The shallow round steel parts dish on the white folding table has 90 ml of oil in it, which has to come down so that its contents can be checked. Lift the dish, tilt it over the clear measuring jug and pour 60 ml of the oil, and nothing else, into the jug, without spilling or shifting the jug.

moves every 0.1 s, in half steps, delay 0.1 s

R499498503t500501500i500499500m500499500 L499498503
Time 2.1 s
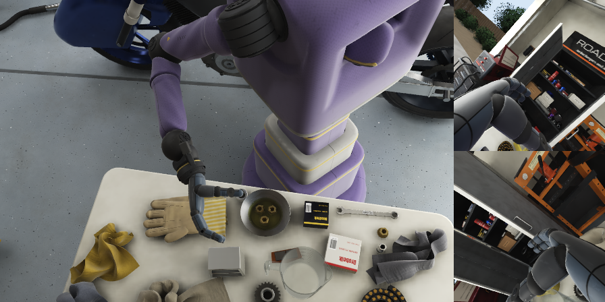C563 R484717325590500457459525412083t517489604i526592607m507592607e443716438 L616697379424505435435504576083t517511604i526408607m507408607e646734490

R504494503496498502500t500511501i500488500m500488500
R511488504494494505500
R519480506488490508500t500515501i500489500m500489500
R524478508484484512500t500513500i500489500m500489500
R529482510478478519500t500513500i500488500m500488500
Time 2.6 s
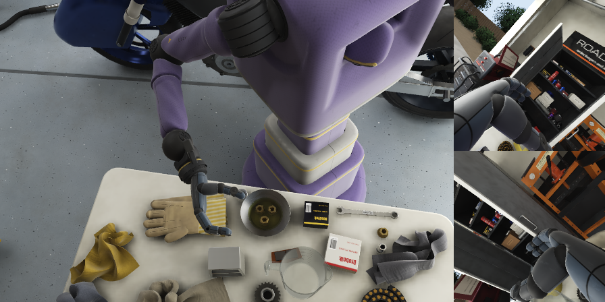C563 R487714326593501462463517409062t517502606i526580607m507580607e443718438 L615697379424505435435504576083t517511604i526408607m507408607e646734490

R537488513474472524500t500513500i500488500m500488500
R538500515472466525500t500512500i500488500m500488500
R537512517469462528500t500502500i500498500m500499500
R534520519468458529500t501509498i500493498m500496499
R528528522467458527500t500502500i500495500m500495500
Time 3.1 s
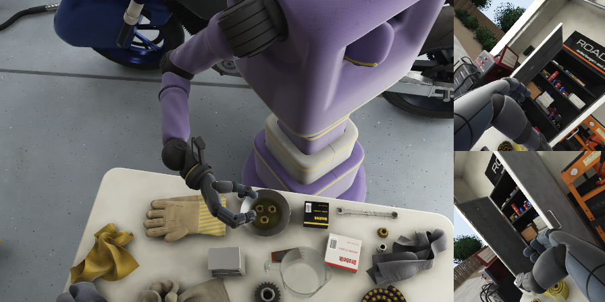C563 R497715330598517489491487401034t517517606i526566607m507566607e449726432 L616697379424505435435504576083t517511604i526408607m507408607e646734490

R523532524466458526500i500495500m500495500
R519534526465458524500t500502500i500497500m500499500
R513536527465458524500t501514497i500491497m500496499
R508538530464458522500t500504499i500496499m500498499
R503536530462460523500t500508498i500492498m500496499
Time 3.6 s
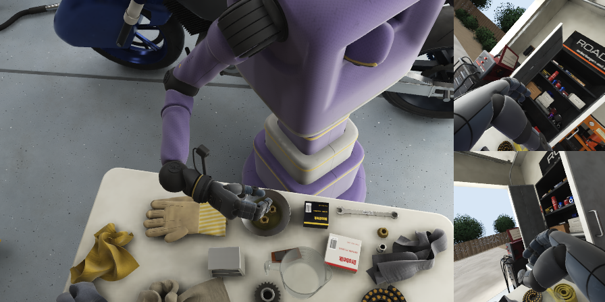C563 R502725337590540517534459415017t517526604i526558606m507558606e451730422 L616697379424505435435504576083t517511604i526408607m507408607e646734490

R497536530461460521500t499493502i500503501m500503501
R493534532461460521500
R489532532460462522500
R487532533460462524500
R485532532460462524500
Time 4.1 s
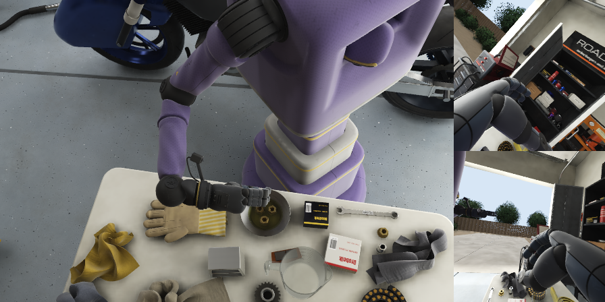C563 R500736346571565527568445452023t516521606i526560606m507560606e449730415 L616697379424505435435504576083t517511604i526408607m507408607e646734490

R485530532461462526500
R485530532461462526500
R485530534461462526500e479480497
R488530535463462525500
R491530536464462527500
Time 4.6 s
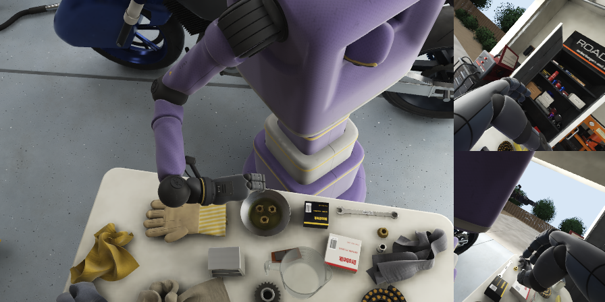C563 R495746354544587520589455500024t516521606i526560606m507560606e444726412 L616697379424505435435504576083t517511604i526408607m507408607e646734490

R493532535463460525500
R494534538463460525500
R497536539464460522500
R498536541464458522500
R498538541463458520500
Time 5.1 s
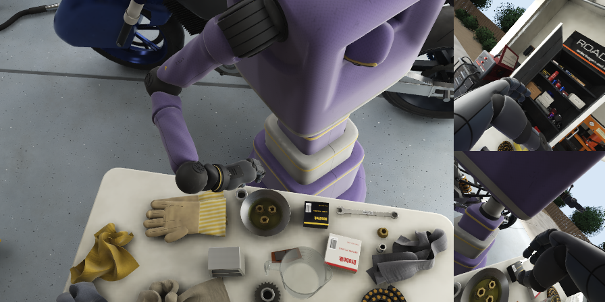C563 R493756362520598499588483545024t516521606i526560606m507560606e441722416 L616697379424505435435504576083t517511604i526408607m507408607e646734490

R501540542462458518500
R501540542462458518500
R502542541461458517500
R501546539461458517500
R500550536461460517500
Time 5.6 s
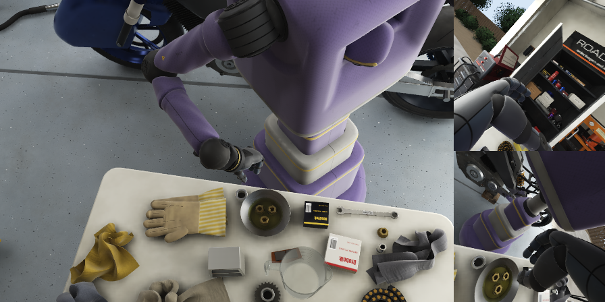C563 R493768372509595469564518575024t516521606i526560606m507560606e439718426 L616697379424505435435504576083t517511604i526408607m507408607e646734490

R501554533460462519500
R502560530460462522500e512490548
R502566530460462524500e518496547
R503568530464466527500e525504541
R510564529469470528500e533514535
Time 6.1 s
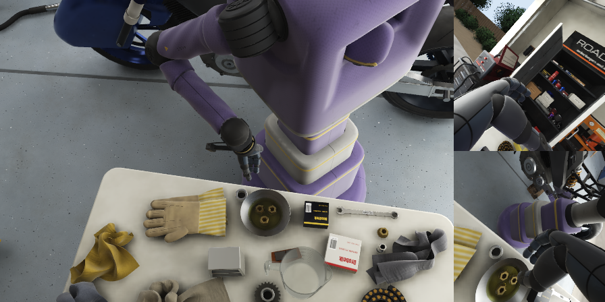C563 R494784379508580440528556578024t516521606i526560606m507560606e441714438 L616697379424505435435504576083t517511604i526408607m507408607e646734490

R514554524475474526500e537520531
R519544520477476522500e536520527
R517534516482482518500e533518522
R515524513488486512500e526514516
R513514509491490509500e519510511
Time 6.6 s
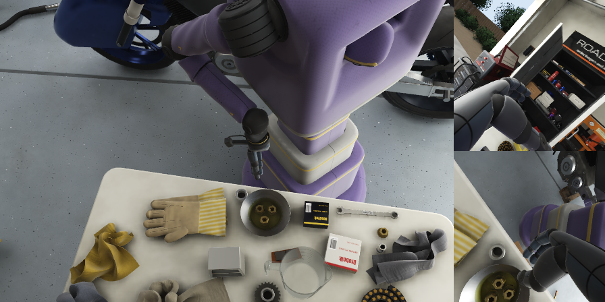C563 R498796384507567426500574567024t516521606i526560606m507560606e450719446 L616697379424505435435504576083t517511604i526408607m507408607e646734489

R508510507494494505500e512506507
R504506505497496504500e504502500
Re496502491
hold
R500498500
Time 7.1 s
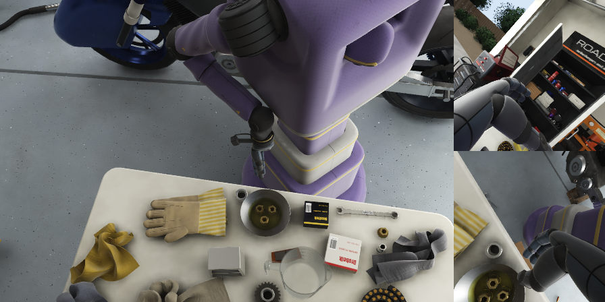C563 R500799385508565424493576564024t516521606i526560606m507560606e452720447 L616697379424505435435504576083t517511604i526408607m507408607e646734490

hold
R500498500498500501500
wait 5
R499498503
hold
hold
R498498501
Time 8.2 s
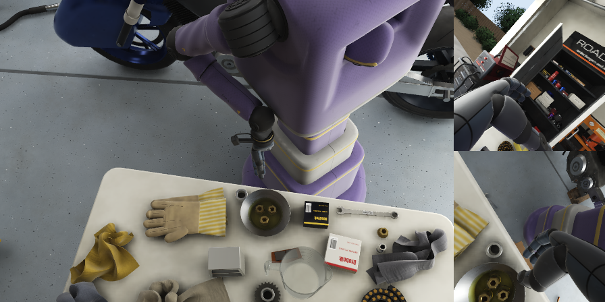C563 R500798385508564424493577564024t516521606i526560606m507560606e452721447 L616697379424505435435504576083t517511604i526408607m507408607e646734489

R498502496
R499508489502500499500
R502518481
R502526477
R501526475
R500524473
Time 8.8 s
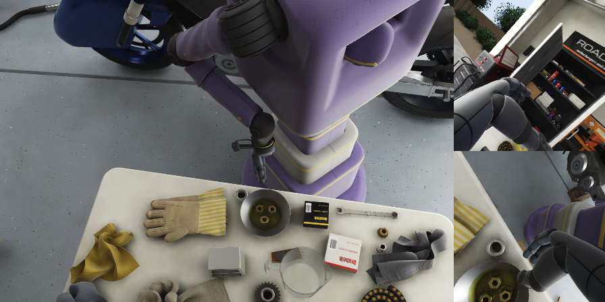C563 R501802382508565424493576564024t516521606i526560606m507560606e453724443 L616697379424505435435504576083t517511604i526408607m507408607e646734489

R502520472
R503518474t500507500i500495500m500495500
R501512479
R499506485
R500504491t500506500i500495500m500495500
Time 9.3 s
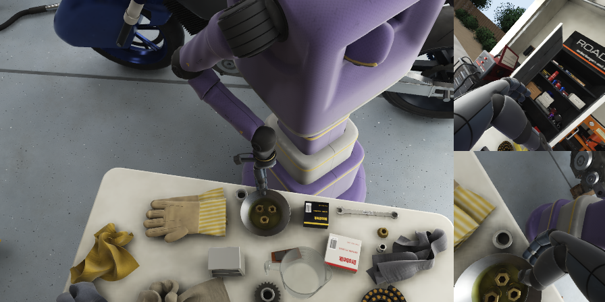C563 R502808375508565424493576564016t516525606i526557606m507557606e455729437 L616697379424505435435504576083t517511604i526408607m507408607e646734489

R500504496t500505500i500495500m500495500
R501502497499500498500t500505500
R500500500497500499500t500505500i500495500m500495500
Rt500505500i500495500m500495500
R500498500497500499500t500502499i500499500m500500499
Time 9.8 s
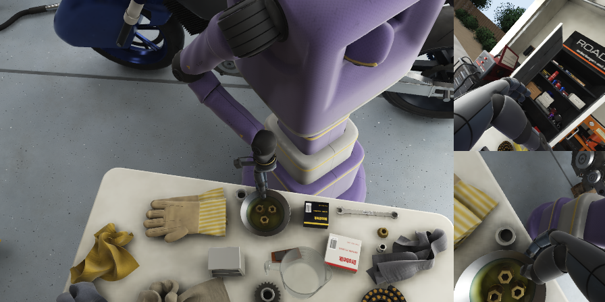C563 R502809373508564424493577564003t517532606i526551607m507551607e455729435 L616697379424505435435504576083t517511604i526408607m507408607e646734489

R500498500497500499500t501507497i500497498m500499499
R498498501496500500500t502515493i500491495m500495497
R499498503494500501500t503523489i500484491m500491496
R498498505491500500500i500484491m500491496
R498498505488500497500i500484491
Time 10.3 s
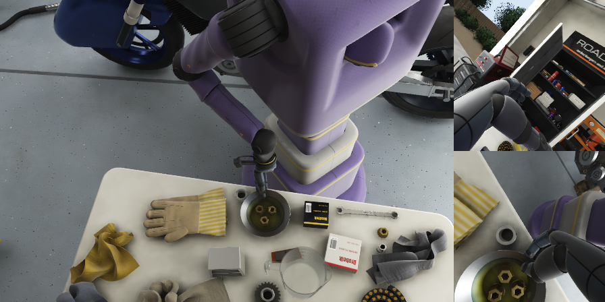C563 R502809373508561422493579561000t517537604i526549606m507549606e456729436 L616697379424505435435504576083t517511604i526408607m507408607e646734489

R499496503483500497500
R499494503479500499500e504490522
R499492503477500498500e499490516
R500492504476500496500e495490513
R499490503479500497500e497492512
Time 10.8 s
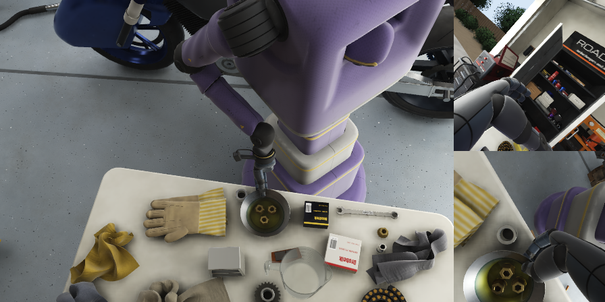C563 R502808373509548413495588548000t517537605i526549606m507549606e456727441 L616697379424505435435504576083t517511604i526408607m507408607e646734490

R499488503479500497500e503492514
R499488503481500498500e506492517
R499488503486500498500e503494512
R501488502490500498500e498496505
R500488500493500499500e493496499
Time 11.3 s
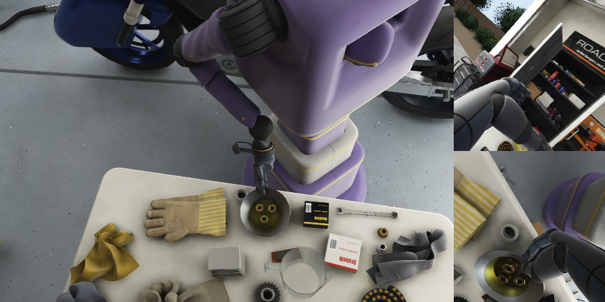C563 R502806373510532406497595532000t517536605i526549606m507549606e457725444 L616697379424505435435504576083t517511604i526408607m507408607e646734490

R500490500e491498495
hold
R499496503497500499500
hold
hold
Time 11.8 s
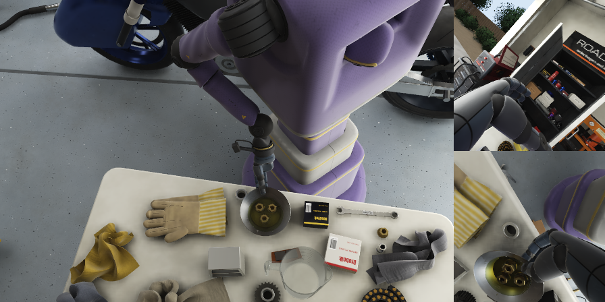C563 R502804373510530405498595530000t517536605i526549606m507549606e455725444 L616697379424505435435504576083t517511604i526408607m507408607e646734489

hold
hold
hold
hold
hold
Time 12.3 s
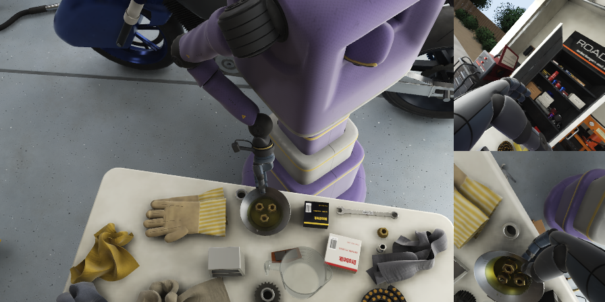C563 R502804373510530405498595530000t517536605i526549606m507549606e455725444 L616697379424505435435504576083t517511604i526408607m507408607e646734489

hold
hold
hold
hold
hold
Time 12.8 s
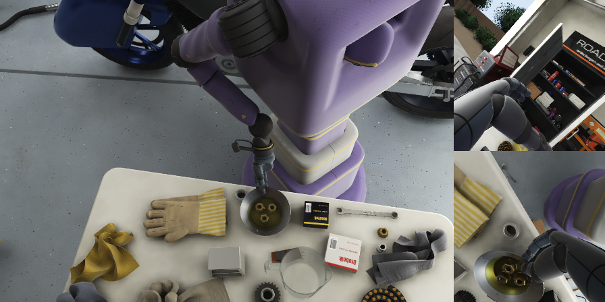C563 R502804373510530405498595530000t517536605i526549606m507549606e455725444 L616697379424505435435504576083t517511604i526408607m507408607e646734489

hold
hold
hold
hold
hold
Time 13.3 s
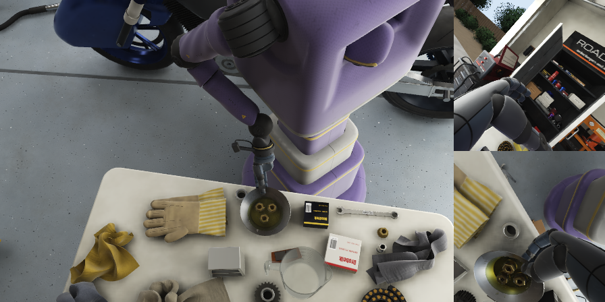C563 R502804373510530405498595530000t517536605i526549606m507549606e455725444 L616697379424505435435504576083t517511604i526408607m507408607e646734489

hold
hold
hold
hold
hold
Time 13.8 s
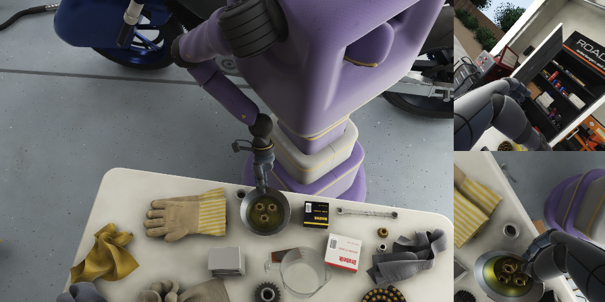C563 R502804373510530405498595530000t517536605i526549606m507549606e455725444 L616697379424505435435504576083t517511604i526408607m507408607e646734489

hold
hold
hold
Rt502522489i500485493
hold
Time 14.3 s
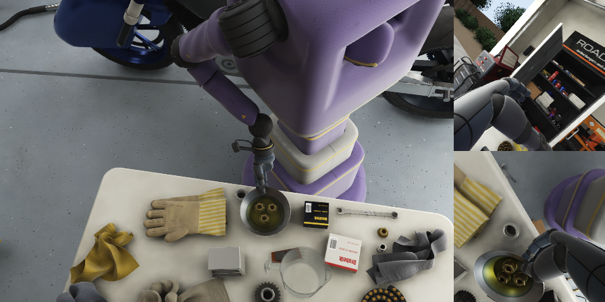C563 R502804373510530405498595530000t517536605i526549606m507549606e455725444 L616697379424505435435504576083t517511604i526408607m507408607e646734489

hold
hold
hold
hold
hold
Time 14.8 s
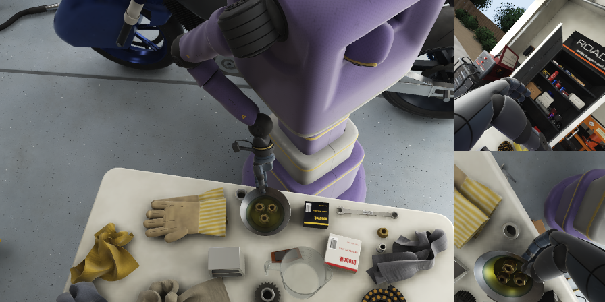C563 R502804373510530405498595530000t517536605i526549606m507549606e455725444 L616697379424505435435504576083t517511604i526408607m507408607e646734489

hold
hold
hold
hold
hold
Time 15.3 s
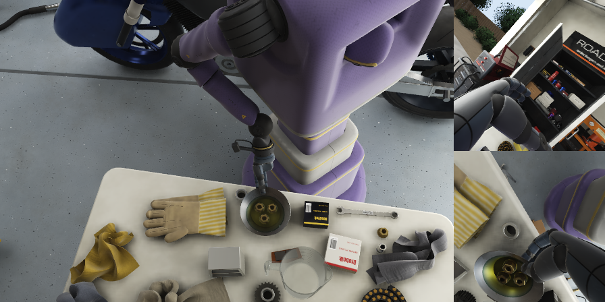C563 R502804373510530405498595530000t517536605i526549606m507549606e455725444 L616697379424505435435504576083t517511604i526408607m507408607e646734489

R500490500496500500500
R500480500494500501500
R500466500492500502500
R500452500492500502500
R500438500492500502500
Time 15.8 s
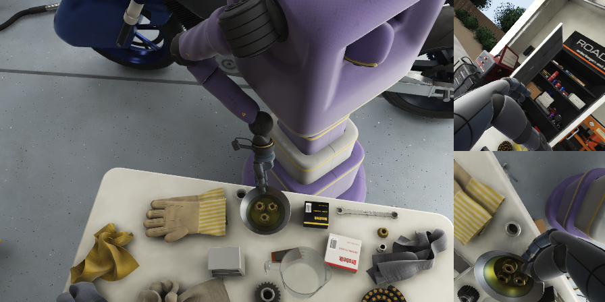C563 R502800373510527404497596526000t517536605i526549606m507549606e454723446 L616697379424505435435504576083t517511604i526408607m507408607e646734489

R503430496492498502500
R506424486492496502500
R510422475493494499500
R515424462496492500500
R520430450497488499500
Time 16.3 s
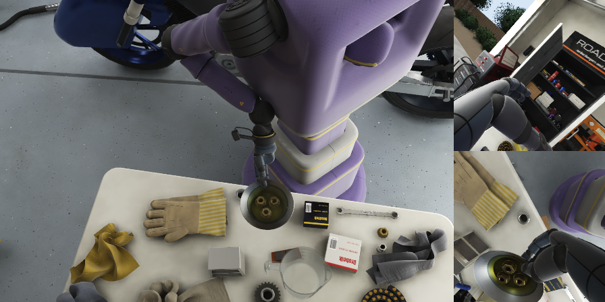C563 R503783370512523403495597522000t517536605i526549606m507549606e449718446 L616697379424505435435504576083t517511604i526408607m507408607e646734489

R526442438497484499500
R527456431497484499500
R527472427497484499500e493524421
R526486430498484501500e497522421
R525492437501484502500e500518422
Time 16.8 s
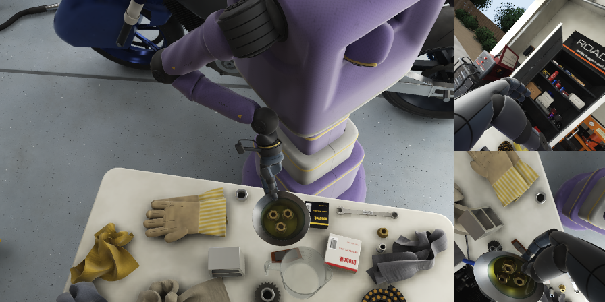C563 R510770354525522406492597521000t517536605i526549606m507549606e443722427 L616697379424505435435504576083t517511604i526408607m507408607e646734489

R522492445503486501500e500512427
R515492457503490501500e500506440
R510492471504492500500e499500453
R506492484505496502500e500500469
R504492494505498502500e501500479
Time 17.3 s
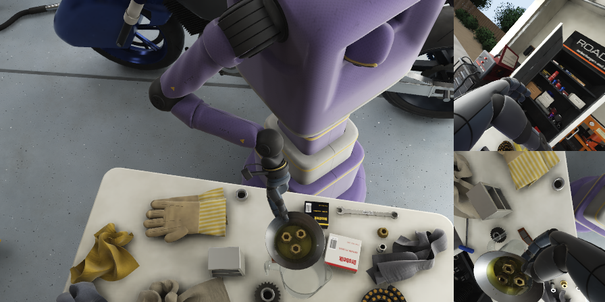C563 R515769340535527410488596524000t517536605i526549606m507549606e443725409 L616697379424505435435503576083t517511604i526408607m507408607e646734490

R502492499e503500488
R501492502500500500500e502500495
R499494503500500500500e502502499
R499496503e501502502
Re501500502
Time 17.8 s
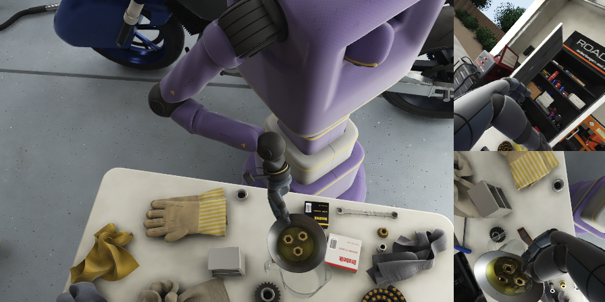C563 R516768339536531412486595528000t517536605i526549606m507549606e443725406 L616697379424505435435503576083t517511604i526408607m507408607e646734489

hold
hold
hold
hold
hold
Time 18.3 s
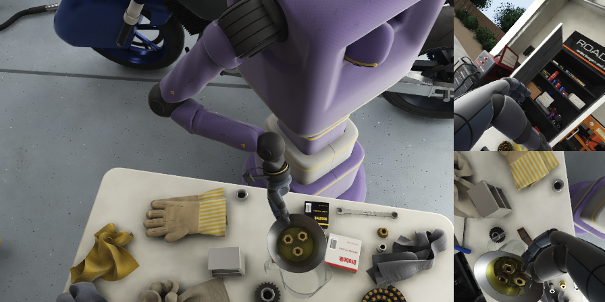C563 R516768339536531412486595528000t517536605i526549606m507549606e443725406 L616697379424505435435504576083t517511604i526408607m507408607e646734490

R502494504
hold
hold
R499496503
hold
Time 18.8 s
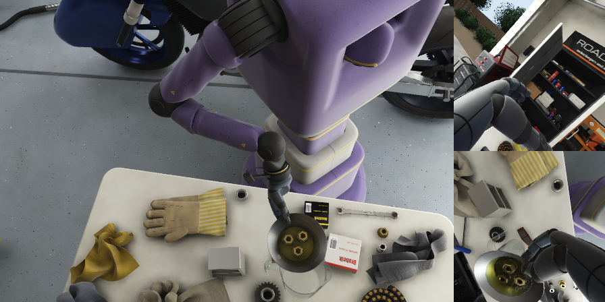C563 R516768339536531412486595528000t517536605i526549606m507549606e443725406 L616697379424505435435504576083t517511604i526408607m507408607e646734490

hold
hold
hold
hold
hold
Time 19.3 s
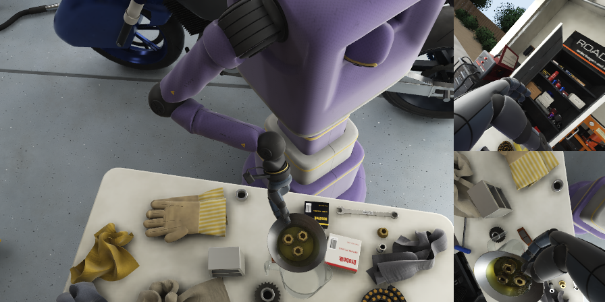C563 R516768339536531412486595528000t517536605i526549606m507549606e443725406 L616697379424505435435504576083t517511604i526408607m507408607e646734490

hold
hold
hold
hold
hold
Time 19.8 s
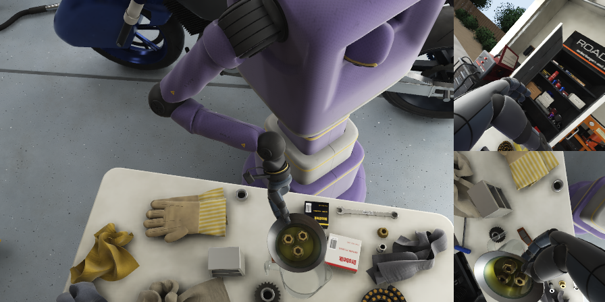C563 R516768339536531412486595528000t517536605i526549606m507549606e443725406 L616697379424505435435504576083t517511604i526408607m507408607e646734490

R498496501499500498500
R498494501502502499500
R498492501504502500500
R500490500504502500500
R500488500507500501500
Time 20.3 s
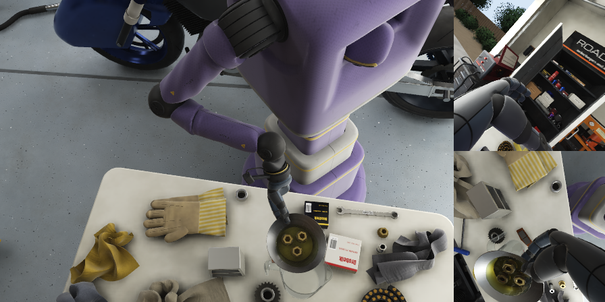C563 R516768339535533412487594530000t517536605i526549606m507549606e443725405 L616697379424505435435504576083t517511604i526408607m507408607e646734490

R501488502508500503500
R500488500508500503500
R500488500508500503500
R500488500508500503500
R501490502507500501500
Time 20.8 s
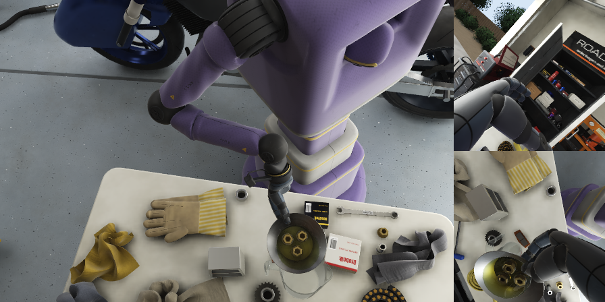C563 R516766339534541416484591538000t517536605i526549606m507549606e443725400 L616697379424505435435504576083t517511604i526408607m507408607e646734490

R500490500505500502500
R500490500505500502500
R502490499505500502500e511506490
R500490500505502502500
R500490500504502503500
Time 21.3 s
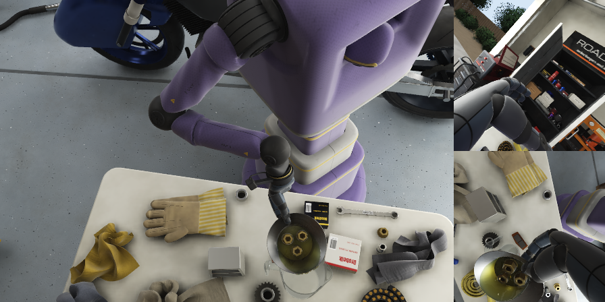C563 R516765338533549419482587545000t517536605i526549606m507549606e444725396 L615697379424505435435504576083t517511604i526408607m507408607e646734490

R500492500503500501500
R501494502503500501500
R501492502503500501500
R500492500503500501500
R500492500503500501500
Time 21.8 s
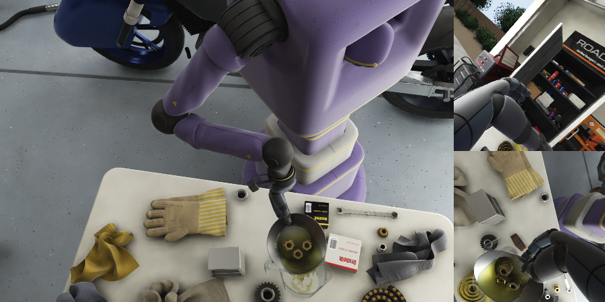C563 R516764338531553421481585549000t517536605i526549606m507549606e446726394 L615697379424505435435504576083t517511604i526408607m507408607e646734490

hold
R501494502500500500500
R501494502500500500500
R499494503500500500500
R499496503500500500500
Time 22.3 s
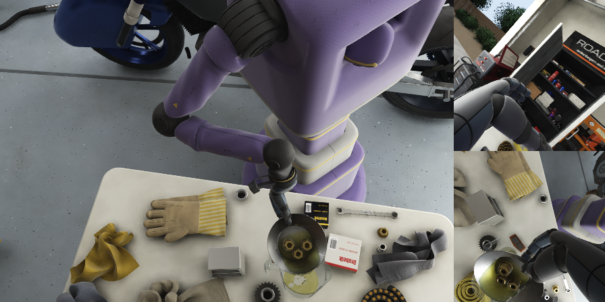C563 R516763338531555423480583552000t517536605i526549606m507549606e446726392 L615697379424505435435504576083t517511604i526408607m507408607e646734490

hold
hold
R499494503
hold
hold
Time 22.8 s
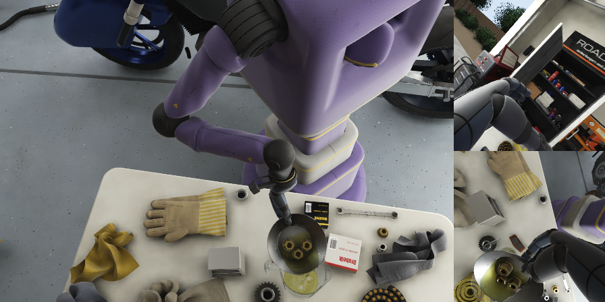C563 R516763338531556423480583552000t517536605i526549606m507549606e446726392 L616697379424505435435504576083t517511604i526408607m507408607e646734490

hold
hold
hold
hold
hold
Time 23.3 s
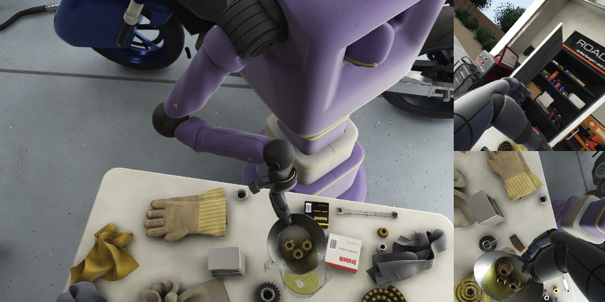C563 R516763338531556423480583552000t517536605i526549606m507549606e446726392 L616697379424505435435504576083t517511604i526408607m507408607e646734490

hold
hold
hold
hold
hold
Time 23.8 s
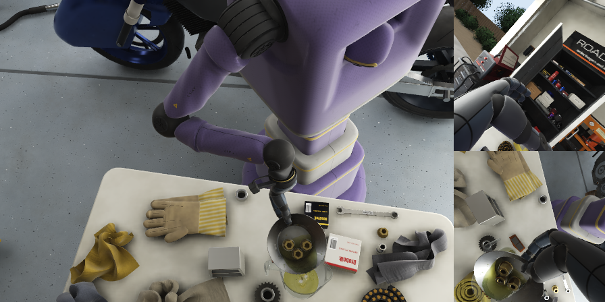C563 R516763338531556423480583552000t517536605i526549606m507549606e446726392 L616697379424505435435504576083t517511604i526408607m507408607e646734490

hold
hold
hold
hold
hold
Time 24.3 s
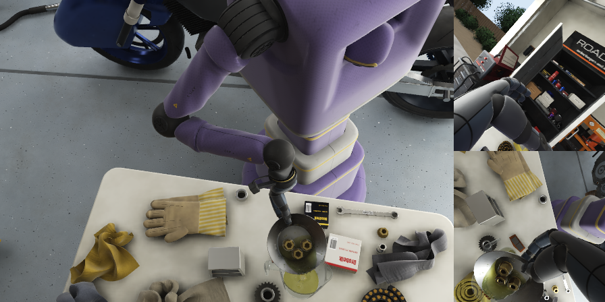C563 R516763338531556423480583552000t517536605i526549606m507549606e446726392 L616697379424505435435504576083t517511604i526408607m507408607e646734490

hold
hold
hold
R499498503
R499498503496500500500
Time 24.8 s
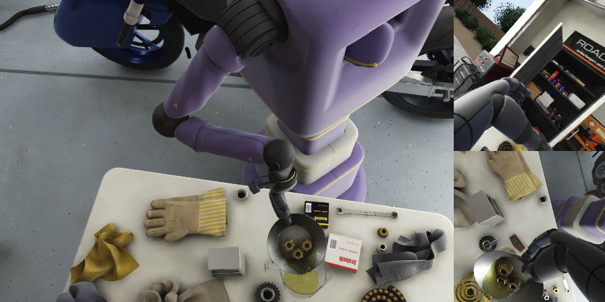C563 R516763338531556423480583552000t517536605i526549606m507549606e446726392 L616697379424505435435504576083t517511604i526408607m507408607e646734490

R498500505492500497500
R499502507489500496500
R499504507487500495500
R498506505486500494500
R498508505483500493500
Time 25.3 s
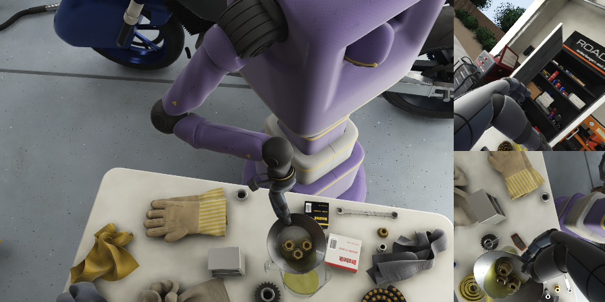C563 R516764338532551420481586547000t517536605i526549606m507549606e445725395 L615697379424505435435504576083t517511604i526408607m507408607e646734490

R498510505481500494500
R499510507481500494500e496502538
R499508507483500493500e498502537
R498506505484500494500e499500530
R497506504485500496500
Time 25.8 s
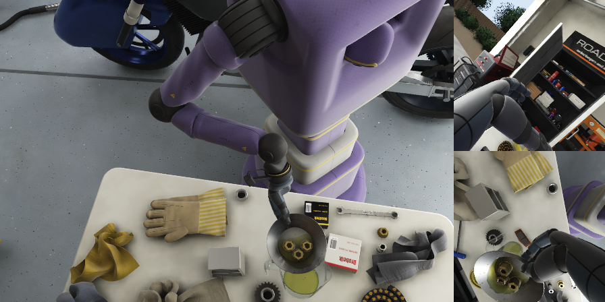C563 R516767339534537413487593534000t517536605i526549606m507549606e443725403 L616697379424505435435504576083t517511604i526408607m507408607e646734490

R499504503488498497500
R500502504491498495500
R499500503494500496500
R499498503
hold
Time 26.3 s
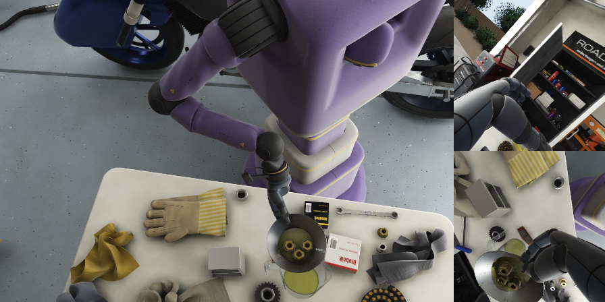C563 R516769339535528411489596526000t517536605i526549606m507549606e443725408 L616697379424505435435504576083t517511604i526408607m507408607e646734490

hold
hold
hold
hold
hold
